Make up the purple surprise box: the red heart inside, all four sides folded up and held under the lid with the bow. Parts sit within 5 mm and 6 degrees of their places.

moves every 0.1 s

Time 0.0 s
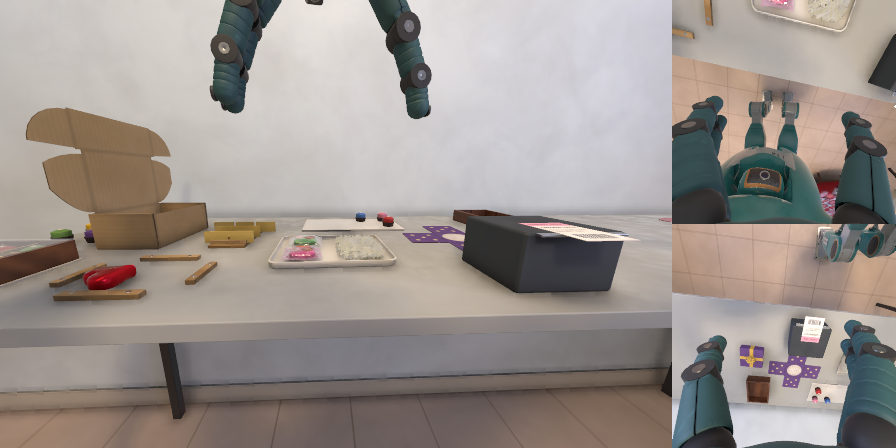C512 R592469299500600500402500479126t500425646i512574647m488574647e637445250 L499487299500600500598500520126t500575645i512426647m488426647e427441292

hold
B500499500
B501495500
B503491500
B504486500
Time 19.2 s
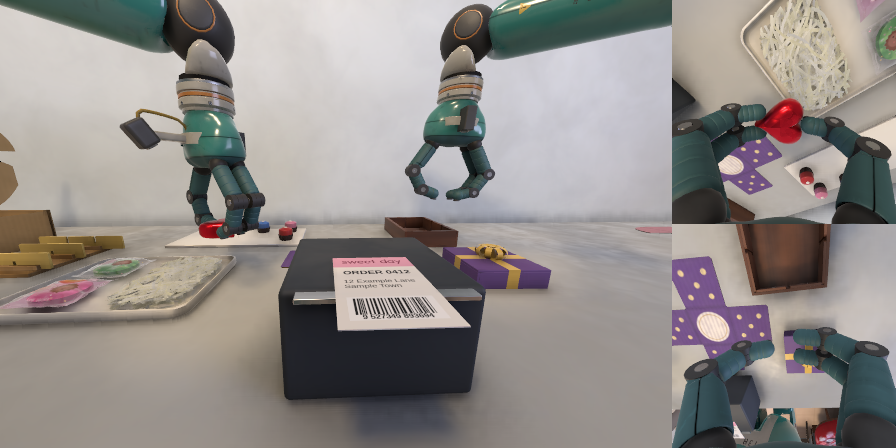C512 R548508343495600500600505499018t500482630i512517630m488517630e612449301 L467516323500600500421500561034t500526630i512475631m488475631e402448284

L545501517501523500500
L545502518501524500500
L546502518500525500500
L545502518500526500500
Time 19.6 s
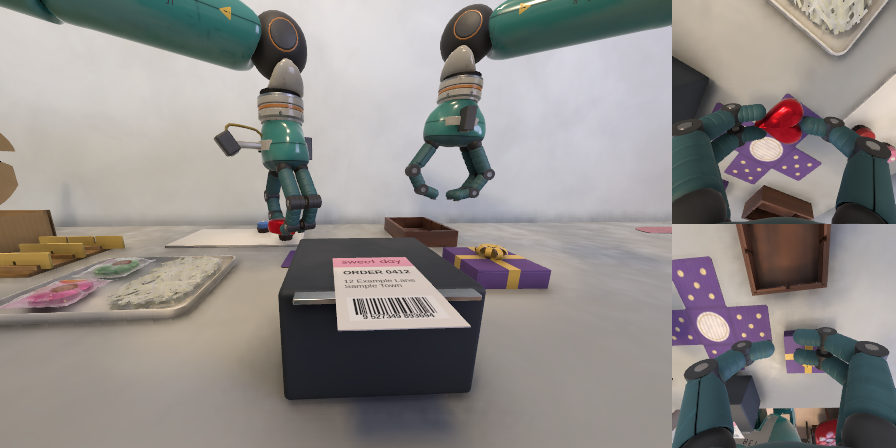C512 R548508343495600500600505499018t500482630i512517630m488517630e612449301 L487517331500600499449500586034t500526630i512475631m488475631e421451293

L545504517501527500500
L543505516501526500500
L539505515501520500500
L533505513501514499500
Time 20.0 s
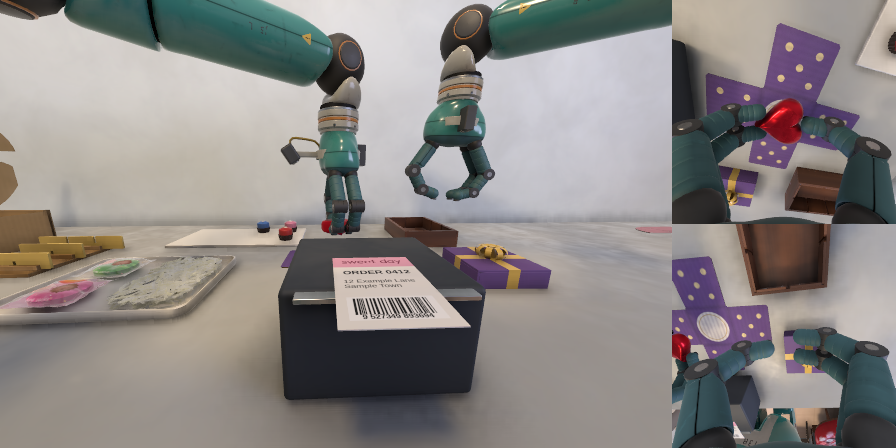C512 R548508343495600500600505499018t500482630i512517630m488517630e612449301 L505519338499600500480500598034t500526630i512475631m488475631e441455298

L523504509501508499500
L513503505501504500500
L506501502
hold
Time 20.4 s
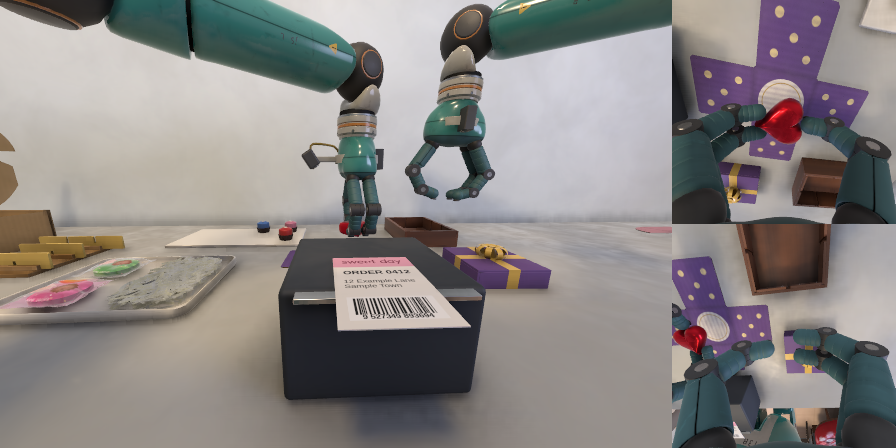C512 R548508343495600500600505499018t500482630i512517630m488517630e612449301 L510520340499600501486499599034t500526630i512475631m488475631e449457298

hold
hold
L499504501500501500500
L499509501500502500500
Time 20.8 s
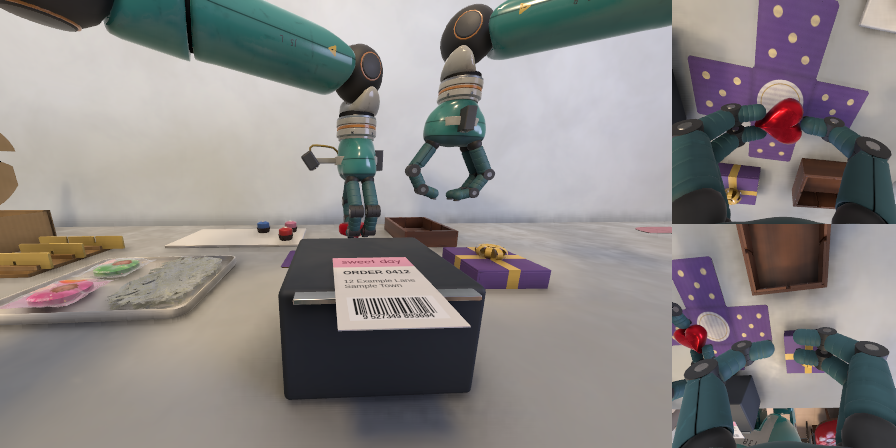C512 R548508343495600500600505499018t500482630i512517630m488517630e612449301 L510521340500600501487499599034t500526630i512475631m488475631e449457298

L500516501500502500500
L500519501500502500500
L500517501500502500500
L500514500
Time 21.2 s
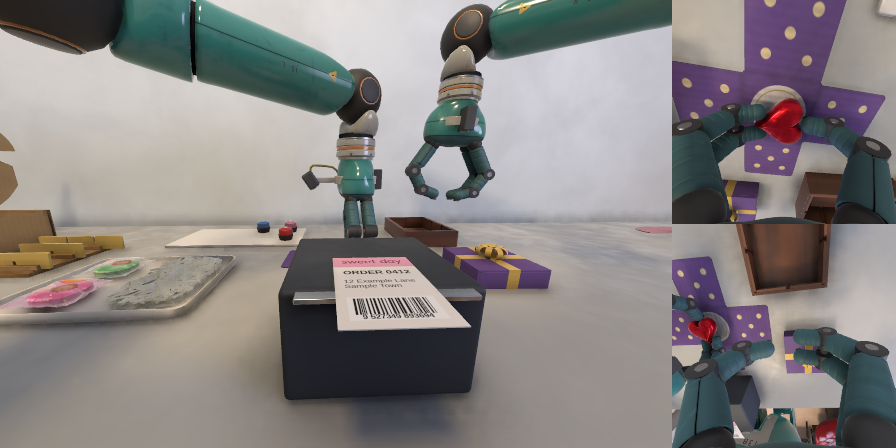C512 R548508343495600500600505499018t500482630i512517630m488517630e612449301 L510528341500600501490499599034t500526630i512475631m488475631e449461298

L500509500
L500505500
hold
hold
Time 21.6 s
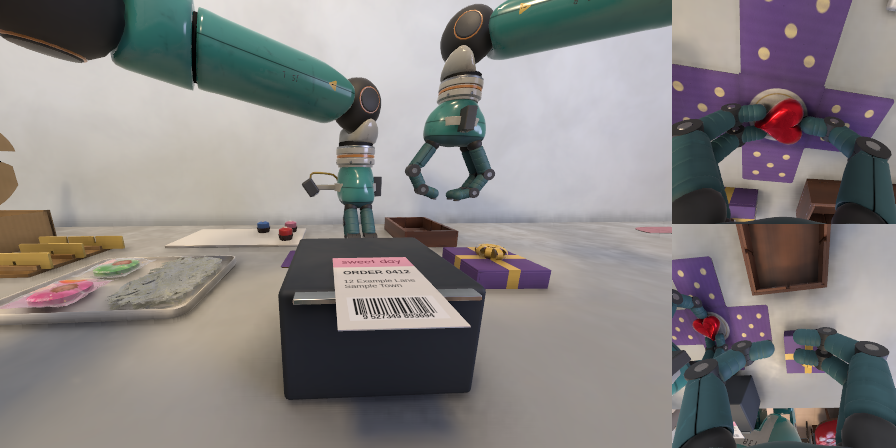C512 R548508343495600500600505499018t500482630i512517630m488517630e612449301 L510530341500600501490499599033t500526630i512475631m488475630e449463298

hold
Lt500499499i500501499m500501500
Lt500499500i500501500m500501500
Lt500502500i500498500m500498500
Lt500503500i500497500m500497500
Lt500504501i500495500m500495500
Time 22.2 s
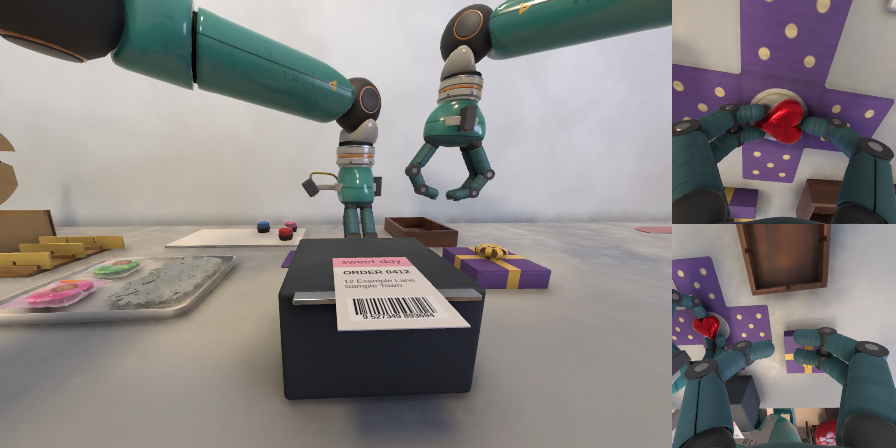C512 R548508343495600500600505499018t500482630i512517630m488517630e612449301 L510530341500600501490499599038t500528630i512473631m488473631e449463298

Lt500506501i500494501m500494501
Lt500505500
hold
Li500499500
hold
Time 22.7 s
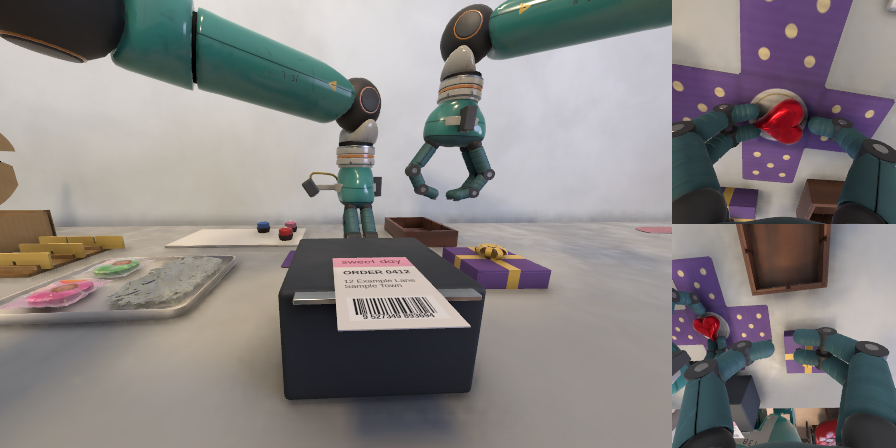C512 R548508343495600500600505499018t500482630i512517630m488517630e612449301 L510530341500600501490499599048t500533630i512468631m488468631e449463298

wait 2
L500497500
L500493500
L499487500500501500500
L497480499500503500500
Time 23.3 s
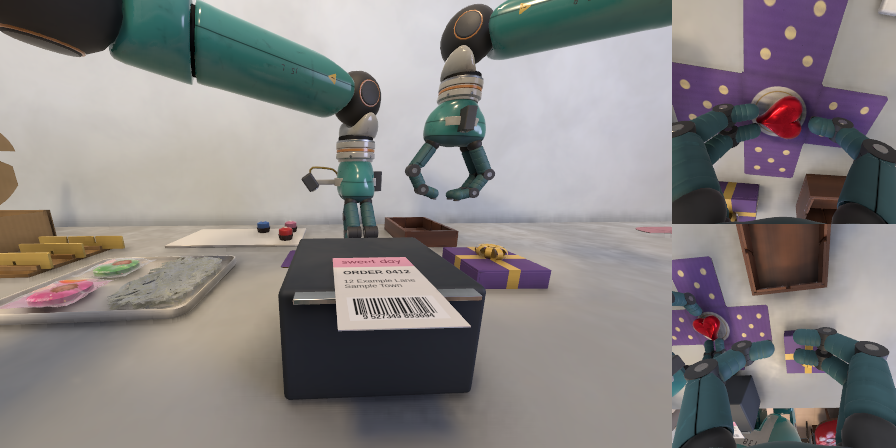C512 R548508343495600500600505499018t500482630i512517630m488517630e612449301 L510527341500600501490499600048t500533630i512468631m488468631e449461298

L493476498500510500500
R499500500 L488477498500519499500
R496502500 L484482497499527499500
R492504500500499500500 L481488497500533499500
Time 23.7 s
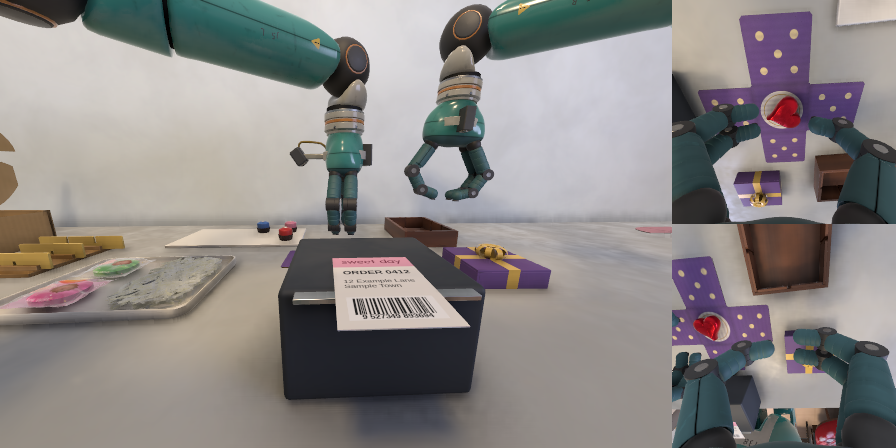C512 R547508343495600500600505499018t500482630i512517630m488517630e612450301 L505518340501600501517499599048t500533630i512468631m488468631e443456298

R489508500 L480492497500536499500e478495498
R487511500500499500500 L479494496500537499500e477496497
R487513500 L479496496501537499500e477499497
R488514500 L479498496501536499500e477499496
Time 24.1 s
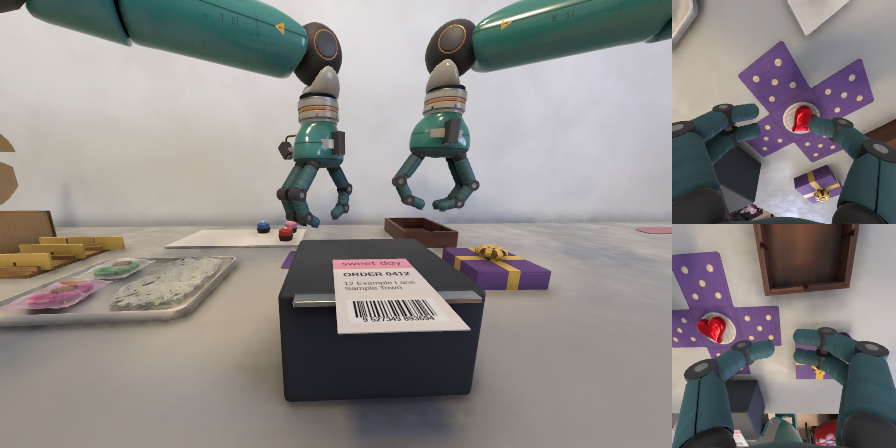C512 R542513343495600500600505501018t500482630i512517630m488517630e609452304 L496515338503600500566498575048t500533630i512468631m488468631e432455297

R491513500501499500500 L479499496501537499500e478502496
R494509500 L480500496501537499500e478503495
R497505500 L482501497501535499500
R499502500 L483502497501533499500
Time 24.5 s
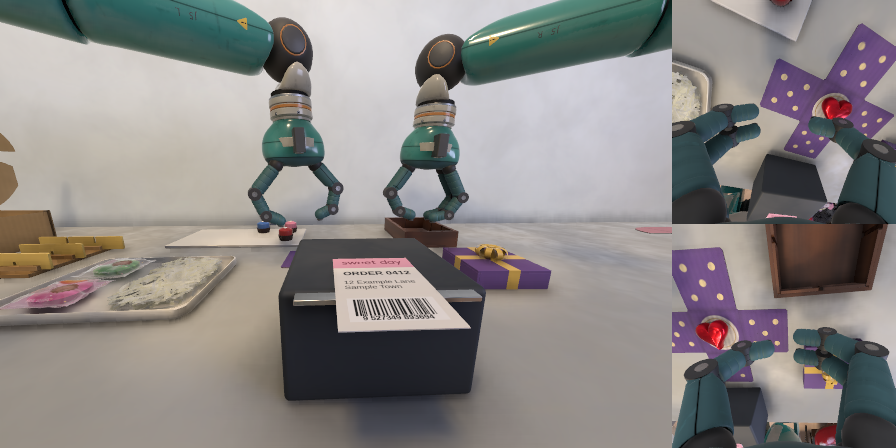C512 R539517343495600500600505502018t500482630i512517630m488517630e607453306 L487515336505600500595496530048t500533630i512468631m488468631e423456295

L486504497501527499500
L490503498501518500500
L494502499501510500500
hold
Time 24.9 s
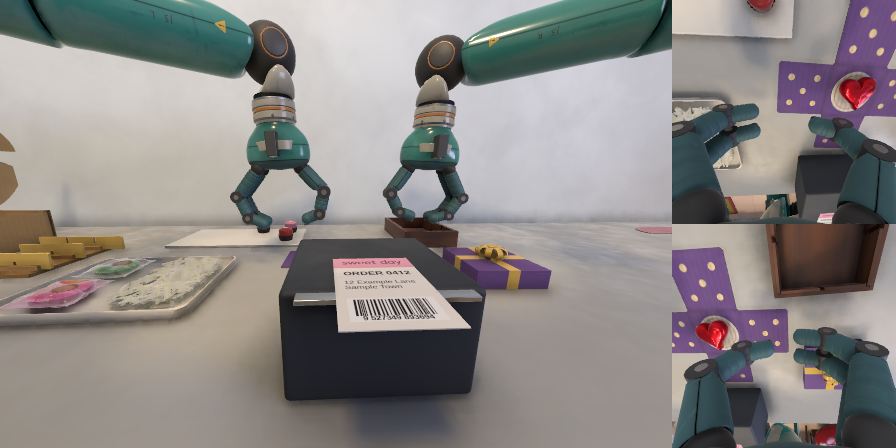C512 R539517343495600501600505502018t500482630i512517630m488517630e607453306 L483516335505600500600495500048t500533630i512468631m488468631e418457293

hold
hold
R500504500 L500503500t500492500i500508499m500508499
R500508500 L500507500t500488500i500512499m500511499
